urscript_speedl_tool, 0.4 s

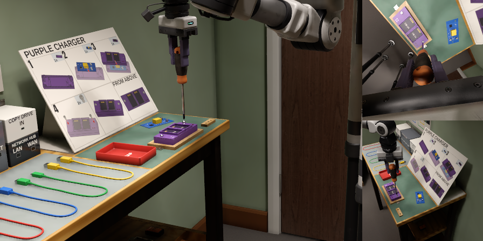R -19 312 1607, 1 100 2, -61 -1 79, 33. Camera 518, -1 29 96, 100 5 0

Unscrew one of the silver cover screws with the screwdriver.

speedl(in_tool([-0.002, 0.009, 0.000, 0.01, 0.01, 2.20]), a=5)
rq_move(200)
